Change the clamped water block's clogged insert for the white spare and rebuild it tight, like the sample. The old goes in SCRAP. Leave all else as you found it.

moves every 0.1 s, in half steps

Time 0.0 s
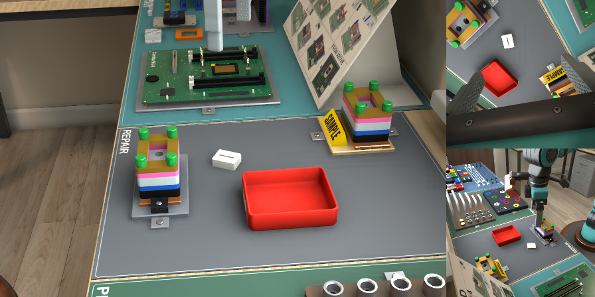C532 R496573448500600500536500593110

R497496499
E510501
E536502
E568503
E596504
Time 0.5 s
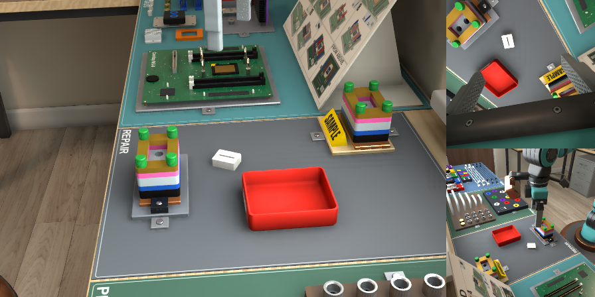C532 R496573448500600500536500593110

E607505
R497498499 E597505
E568504
hold
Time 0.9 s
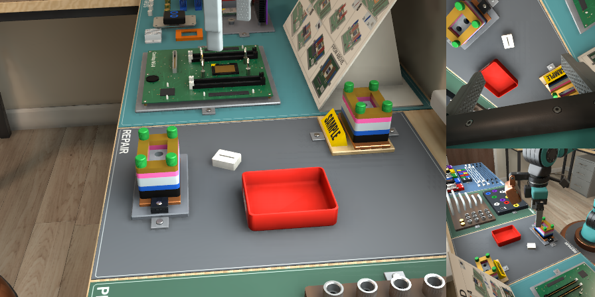C532 R496573448500600500536500593110

hold
hold
hold
hold
hold
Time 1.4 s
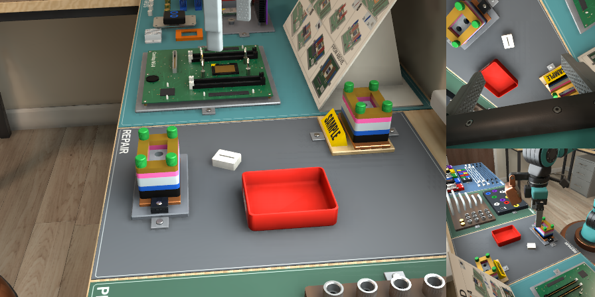C532 R496573448500600500536500593110

R483498489500528500460
R467502481500560500460
R448512470500596500460
R439524463500620500460
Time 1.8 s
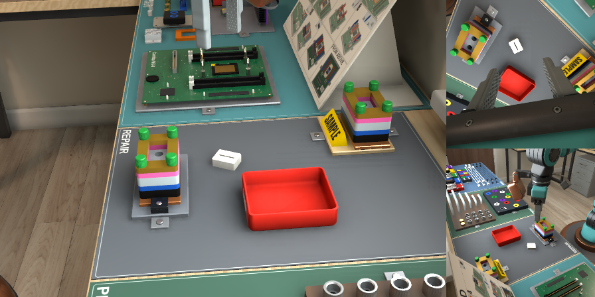C532 R492574446500600500560500580062

R437538462500636500465
R439548462500642500500
R445558468500644500500
R450564469500644500500
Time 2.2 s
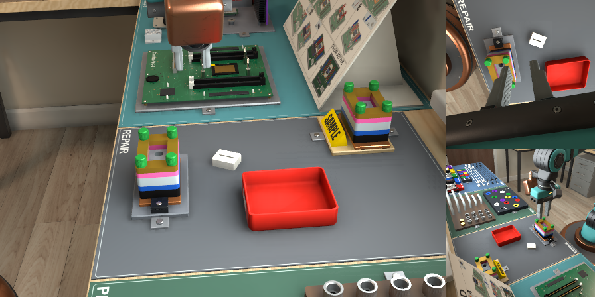C532 R481583439500600500600500504027

R454566471498640500500
R456564473498634500500
R463554479500612500500
R471540483500586500500
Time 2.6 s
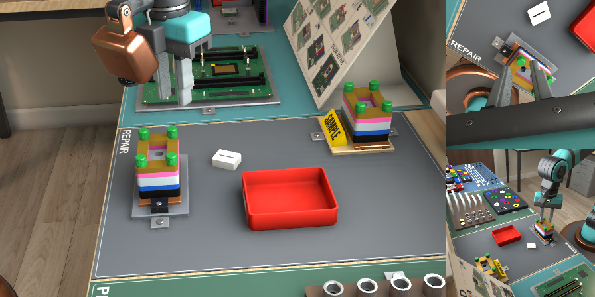C532 R475593435500600500577500436027

R482522489500552500500
hold
hold
hold
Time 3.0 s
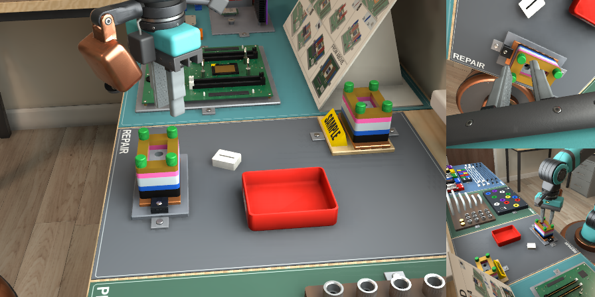C532 R474596434500600500565500424027

hold
hold
hold
hold
R496496499
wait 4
R500524497
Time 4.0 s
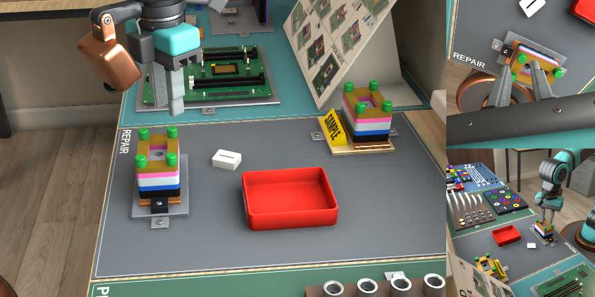C532 R473595434500600500565500424027

R500548494
R500558494
R500548497
R497528500
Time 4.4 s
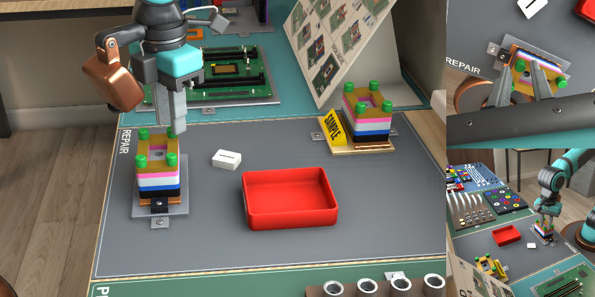C532 R474604434500600500565500424027

R497512500
hold
hold
hold
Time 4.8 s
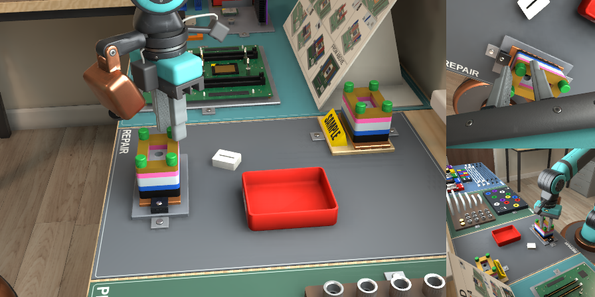C532 R474605434500600500565500424027

R498498499500456500473
R498498499500410500500
R499498499500374500500
R497496500500362500500
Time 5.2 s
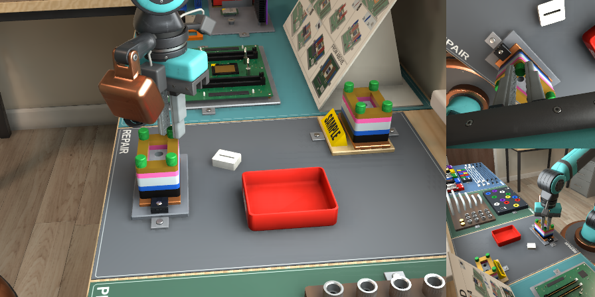C532 R474606434500600500593500464014

R497496499500358500500
R498496499500356500500
R498496500500356500500
R496496499500358500500
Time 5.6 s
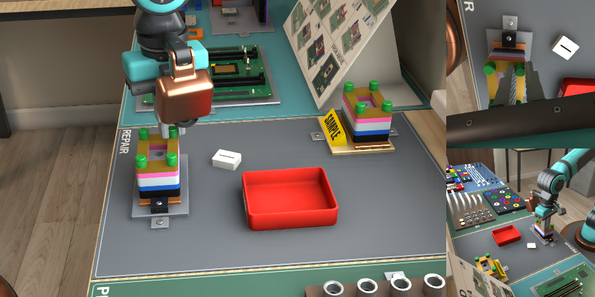C532 R474606434500600500590500544014

R496498499500358500500
R496498500500358500500
R496498499500358500500
R497498499500358500500
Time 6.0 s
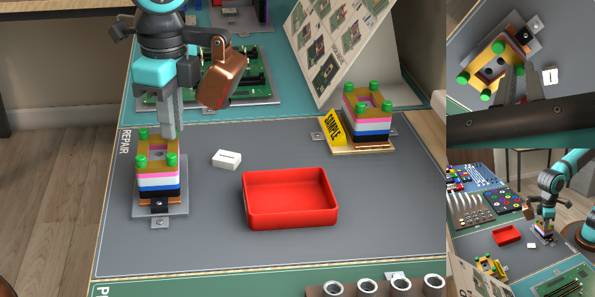C532 R474605434500600500539500592014

R496498500500358500500
R496498499500356500500
R496498498500356500500
R496498499500358502500
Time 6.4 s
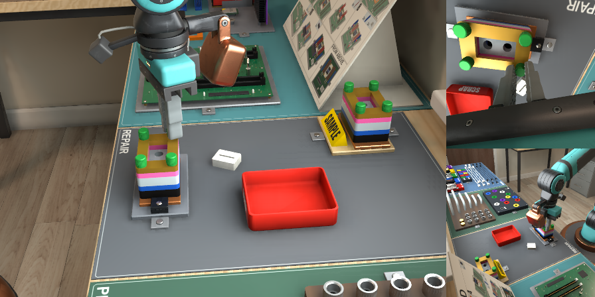C532 R474605434501600500450500586014

R496498498499358502500
R497498498499358502500
R496498498500356500500
R496498498500358500500
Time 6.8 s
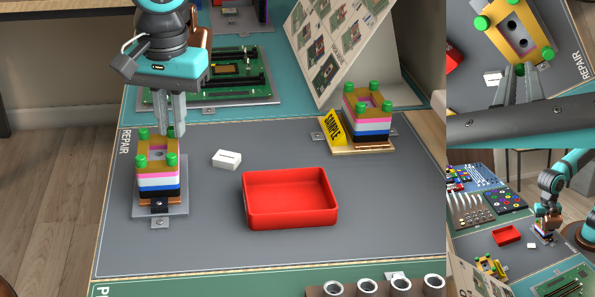C532 R474605434500600500402500522014

R497498497501358502500
R498498498500358502500
R496498498500358502500
R497498497500358500500
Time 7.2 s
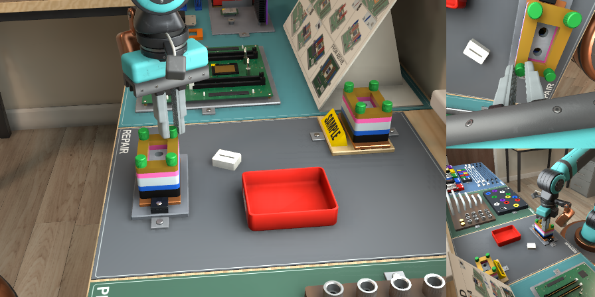C532 R474605434500600500417500444014

R496498498500356500500
R497498497500364500500
R498498497500402500500
hold
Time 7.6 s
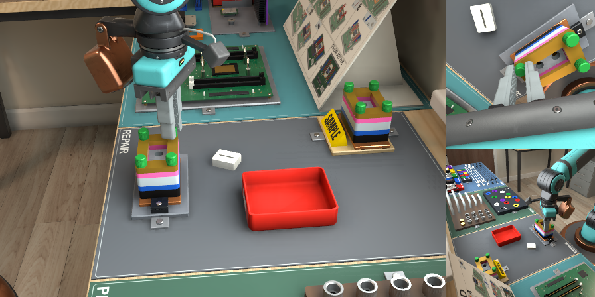C532 R474605434500600501473500404014

hold
R498498499
hold
hold
R498498499498546500510
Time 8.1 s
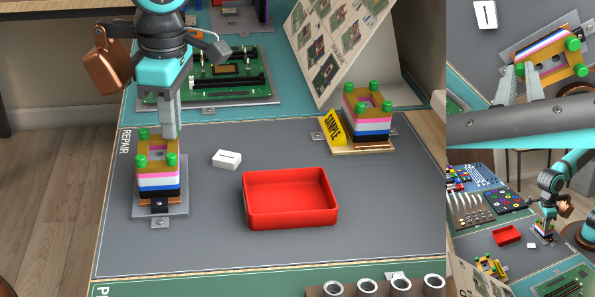C532 R474605434500600500477500403014

R498498499498592500508
R498498499500626500500
R497498499499638498500
R499496498500642500500
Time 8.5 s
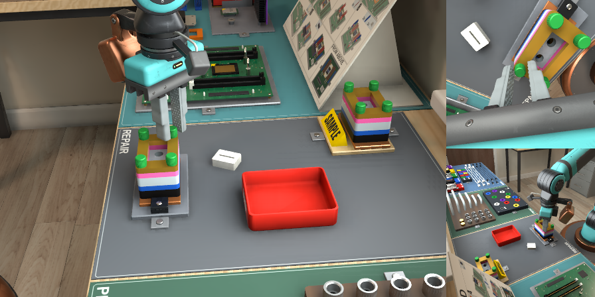C532 R474606434499600500433500425022

R499496499500642500500
R498498499500642500500
R498498499501642498500
R498498500500642498500
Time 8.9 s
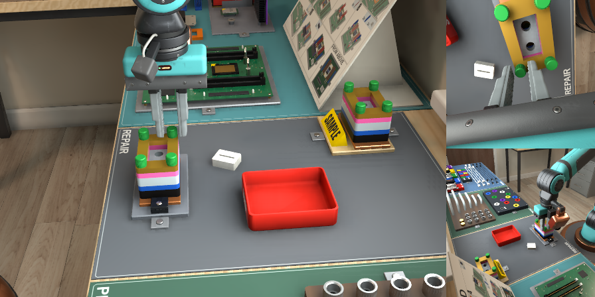C532 R474606434499600500400499508022

R498496500500642498500
R498496499500642500500
R497498499500642500500
R497498500500644500500
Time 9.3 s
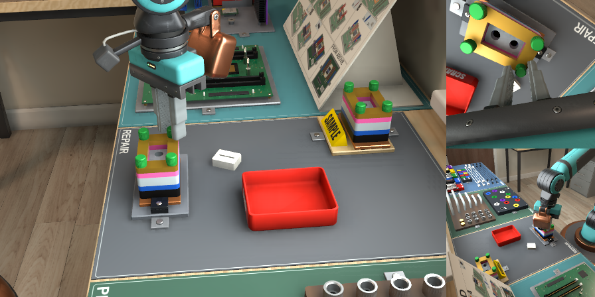C532 R474605434500600500438500578022

R497498500500644500500
R498496499500642500500
R498496499500642500500
R498498498498642500500
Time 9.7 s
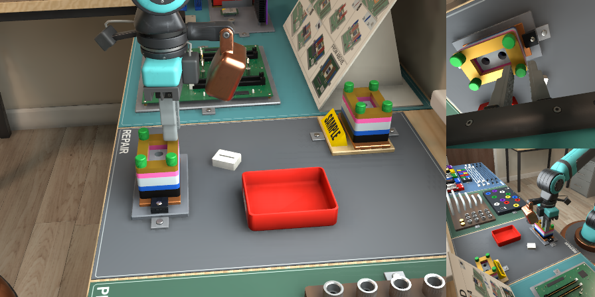C532 R474605434500600501515500599022

R498498498498642500500
R497498499499642498500
R497498499499642498500
R497496500500642500500
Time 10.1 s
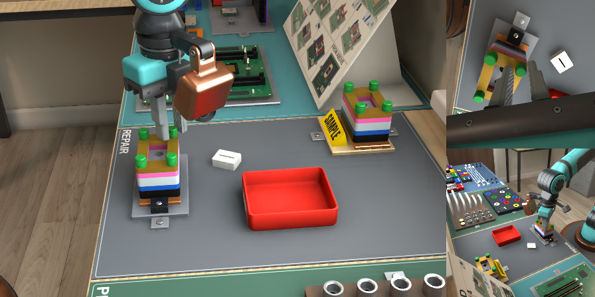C532 R474606434500600500576500565022

R498498499500642500500
R498498499500644500500
R498498500500644500500
R498496500500642500500
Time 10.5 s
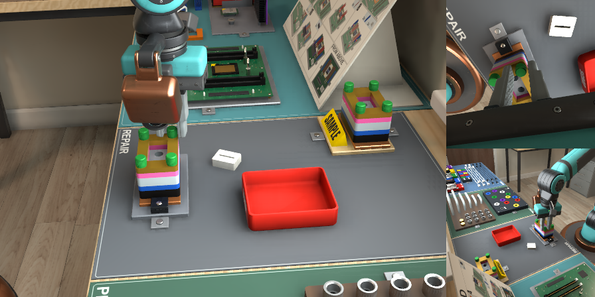C532 R474606434500600500599500488022

R498496498500634500500
R497498499500596500500
R497498500500554500500
hold
